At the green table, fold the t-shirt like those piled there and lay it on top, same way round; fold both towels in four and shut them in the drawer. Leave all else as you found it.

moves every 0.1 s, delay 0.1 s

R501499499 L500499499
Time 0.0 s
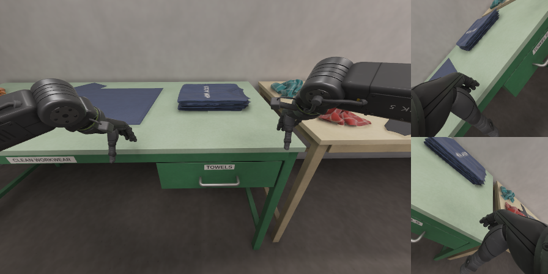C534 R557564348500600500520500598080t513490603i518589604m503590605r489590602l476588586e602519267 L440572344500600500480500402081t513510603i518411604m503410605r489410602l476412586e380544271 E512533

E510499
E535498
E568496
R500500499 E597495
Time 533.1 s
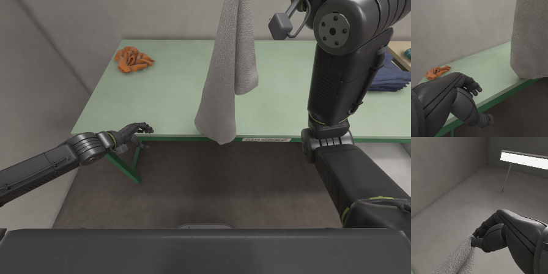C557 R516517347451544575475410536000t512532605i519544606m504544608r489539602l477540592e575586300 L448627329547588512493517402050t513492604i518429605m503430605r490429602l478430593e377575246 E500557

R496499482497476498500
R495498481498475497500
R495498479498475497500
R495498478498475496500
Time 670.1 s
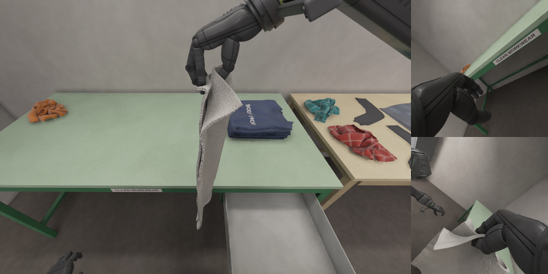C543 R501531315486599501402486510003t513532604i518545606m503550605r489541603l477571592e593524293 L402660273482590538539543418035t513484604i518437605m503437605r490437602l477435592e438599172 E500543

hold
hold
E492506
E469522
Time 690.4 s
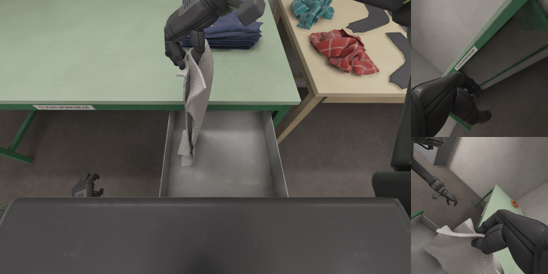C563 R491556319500600500400500503003t513532604i518545606m503550605r489541602l477571592e586527306 L402653278482591538539543418035t513484604i518437605m503437605r490437602l477435592e438593177 E500563

hold
hold
R508508498
R516516498500500501500
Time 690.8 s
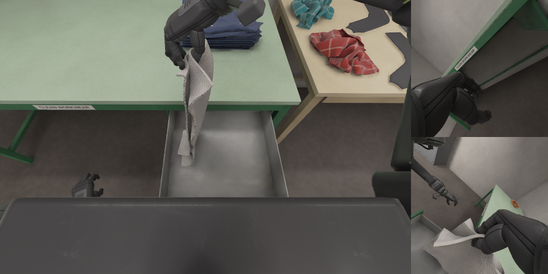C563 R491556319500600500400500503003t513532604i518545606m503550605r489541602l477571592e586527306 L402653278482591538539543418035t513484604i518437605m503437605r490437602l477435592e438593177 E500563

R522523498
R525525499500500502500
R525526499
R525526499500500502500
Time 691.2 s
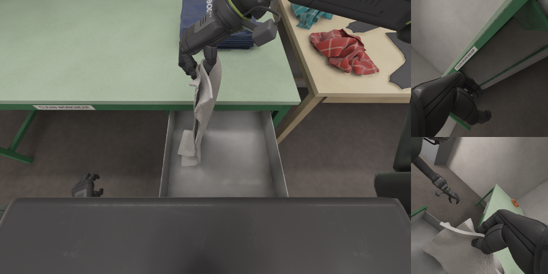C563 R498563318498600500400498503003t513532604i518545606m503550605r489541602l477571592e592531304 L402653278482590538539543418035t513484604i518437605m503437605r490437602l477435592e438593177 E500563

R525525499
R526524499500500502500
R526524498e524515483
R526524499500500502500e523515482
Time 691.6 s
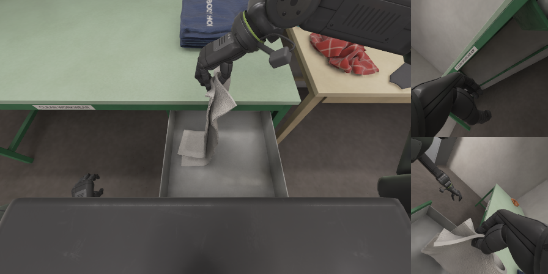C563 R505571319496600500400496504003t513532604i518545606m503550605r489541602l477571592e600538300 L402653278482591538539543418035t513484604i518437605m503437605r490437602l477435592e438593177 E500563

R526524499e523514481
R525523499500500502500e521515481
R526523499e521515480
R526522499e521513479
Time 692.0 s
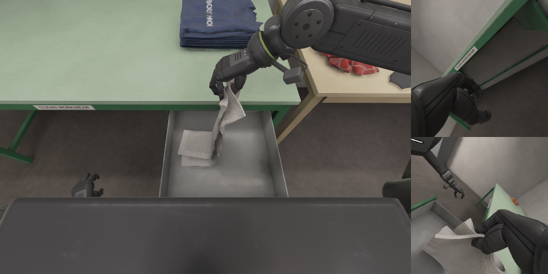C563 R513579319494600500400494503003t513532604i518545606m503550605r489541602l477571592e607542294 L402653278482590538539543418035t513484604i518437605m503437605r490437602l477435592e438593177 E500563

R526522499500500501500e519512479
R526523499
R526524499500500501500
R527524499501499501500
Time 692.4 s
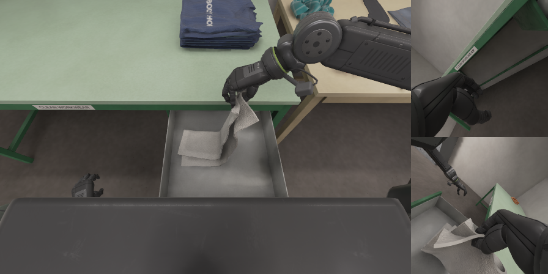C563 R521586319493600500400493503003t513532604i518545606m503550605r489541602l477571592e613547288 L402653278482590538539543418035t513484604i518437605m503437605r490437602l477435592e438593177 E500563

R527524499
R527524499500500501500
R527524499500500501500
R527522499
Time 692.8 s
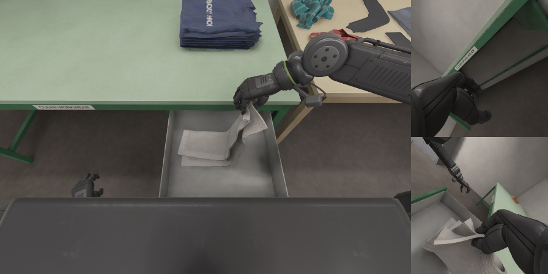C563 R530594319492600500400492503003t513532604i518545606m503550605r489541602l477571592e618550281 L402653278482590538539543418035t513484604i518437605m503437605r490437602l477435592e438593177 E500563

R527520499500500501500
R527517499
R526514499500500501500
R525510499
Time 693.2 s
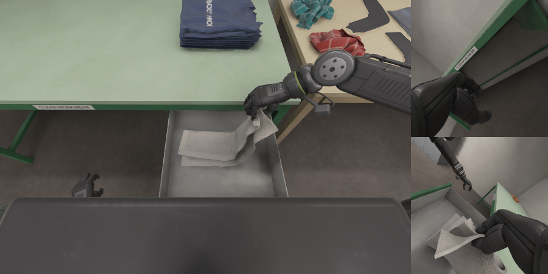C563 R538600319490600500401490503003t513532604i518545606m503550605r489541602l477571592e622553274 L402653278482590538539543418035t513484604i518437605m503437605r490437602l477435592e438593177 E500563

R525507500
R524504500
R523502499
R523501499
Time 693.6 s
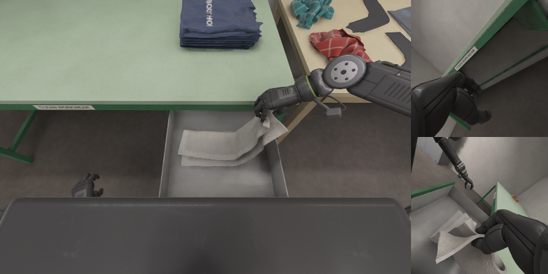C563 R546603319490599500401490503003t513532604i518545606m503550605r489541602l477571592e624553268 L402653278481590538539543418035t513484604i518437605m503437605r490437602l477435592e438593177 E500563

R523500499
R522500500
R522500499
R520500499
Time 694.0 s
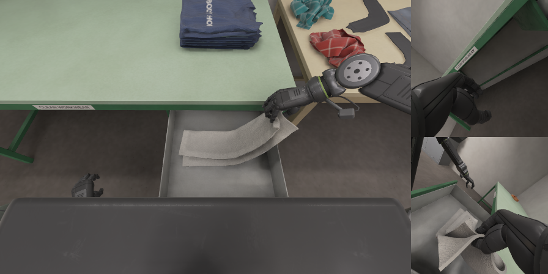C563 R553603319490599500401490503003t513532604i518545606m503550605r489541603l477571592e626552264 L402653278481590538539543418035t513484604i518437605m503437605r490437602l477435592e438593178 E500563

R515500499
hold
hold
hold
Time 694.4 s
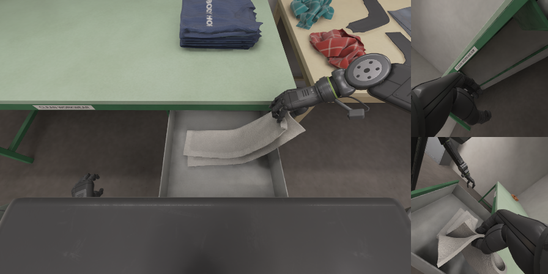C563 R558603319490599500401490503003t513532604i518545606m503550605r489541603l477571592e627552261 L402653278481590538539543418035t513484604i518437605m503437605r490437602l477435592e438593178 E500563

hold
hold
hold
R499499500
R498499501
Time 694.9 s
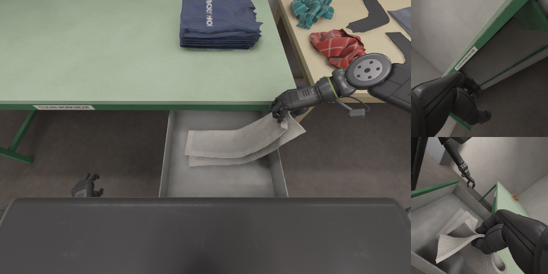C563 R558603319490600500401490503003t513532604i518545606m503550605r489541603l477571592e627552261 L402653278481590538539543418035t513484604i518437605m503437605r490437602l477435592e438593178 E500563

hold
hold
hold
hold
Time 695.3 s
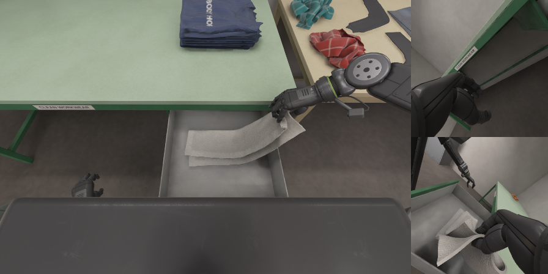C563 R558603319490600500401490503003t513532604i518545606m503550605r489541603l477571592e627552261 L402653278481590538539543418035t513484604i518437605m503437605r490437602l477435592e438593177 E500563

R508498499
R516496499
R520496499
R519496499
R515497500
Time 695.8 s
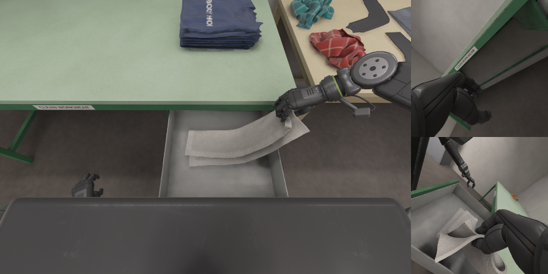C563 R561602319490599500401490503003t513532604i518545606m503550605r489541603l477571592e628551259 L402653278481590538539543418035t513484604i518437605m503437605r490437602l477435592e438593177 E500563

R511497500
R507498500
hold
R498501500500500498500
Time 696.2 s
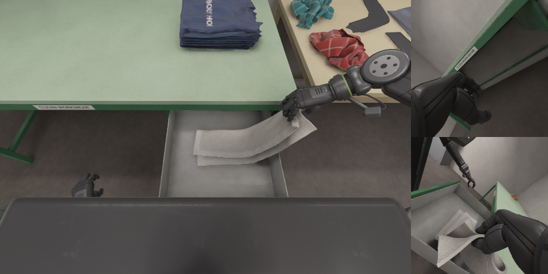C563 R566602319490599500401490503003t513532604i518545606m503550605r489541603l477571592e628551257 L402653278481590538539543418035t513484604i518437605m503437605r490437602l477435592e438593178 E500563

R492503500500500496500
R484507500500500494500
R478511499500500492500
R472514499500500492500e493502523
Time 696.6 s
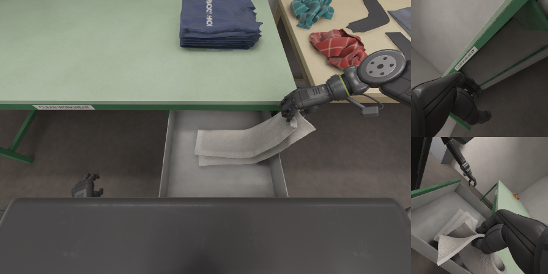C563 R564603319493600500400493503003t513532604i518545606m503550605r489541603l477571592e628551258 L402653278481590538539543418035t513484604i518437605m503437605r490437602l477435592e438593178 E500563

R468516499500500492500
R466516500500500492500
R466516500500500492500
R467516500500500492500
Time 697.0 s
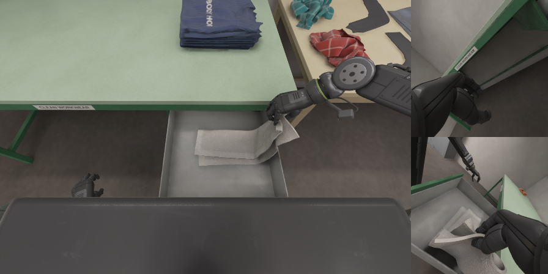C563 R556608319502600500400502503003t513532604i518545606m503550605r489541602l477571592e625552266 L402653278481590538539543418035t513484604i518437605m503437605r490437602l477435592e438593178 E500563

R468515500500500491500
R469515499500500491500
R469515499500500491500
R469515499500500491500
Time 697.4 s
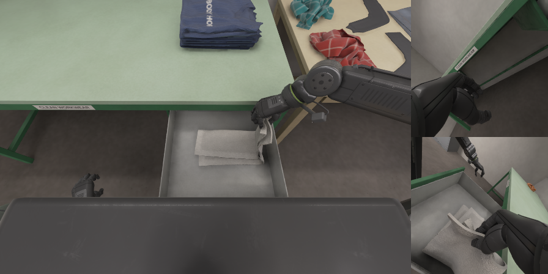C563 R546613319512599499401512503003t513532604i518545606m503550605r489541602l477571592e621555276 L402653278481590538539543418035t513484604i518437605m503437605r490437602l477435592e438593178 E500563

R469515499500500491500
R469515500501500491500
R469515500500500490500e472505534
R470516500500500490500e469504534
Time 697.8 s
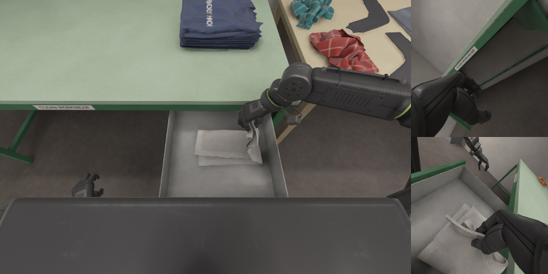C563 R537618319522598499402522503003t513531604i518545606m503549605r489541602l477571592e614557286 L402653278481590538539543418035t513484604i518437605m503437605r490437602l477435592e438593177 E500563

R470516500500500490500
R471517499500500491500
R471518499500500491500
R471520499500500491500
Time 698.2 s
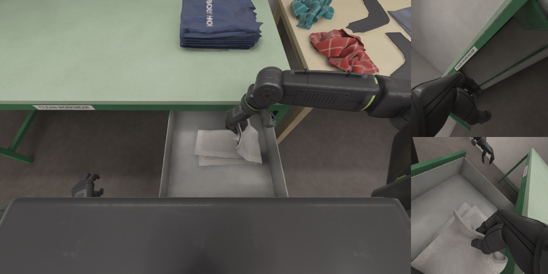C563 R528623319532595499405532503003t513531604i518545606m503549604r489540602l477571592e604559296 L402653278481590538539543418035t513484604i518437605m503437605r490437602l477435592e438593177 E500563

R471521499500500491500
R472521499500500491500
R472522499501499492500
R473522499501500492500
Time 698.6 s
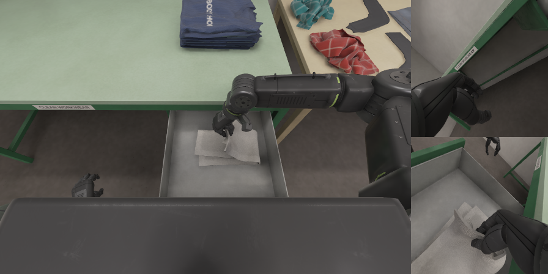C563 R519629319541591498409541503003t513531604i518545606m503549604r489540602l477571592e592562304 L402653278481591538539543418035t513484604i518437605m503437605r490437602l477435592e438593177 E500563

R474522499500500492500
R475521499500500491500e458504516
R476521499500500491500e456498516
R477519500500499492500e458499513
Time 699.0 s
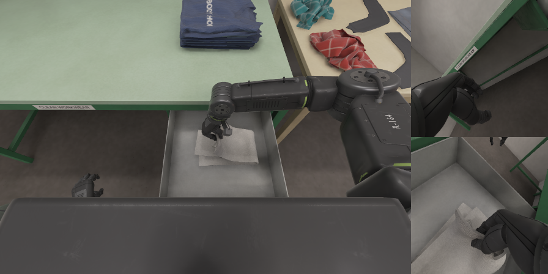C563 R511636319550587498413550503003t513531604i518545606m503549604r489540602l477571592e580566309 L402653278481591538539543418035t513484604i518437605m503437605r490437602l477435592e438593177 E500563

R478519500500500493500e462503509
R479518500500500494500
R480517499501500495500
R481517499501500495500
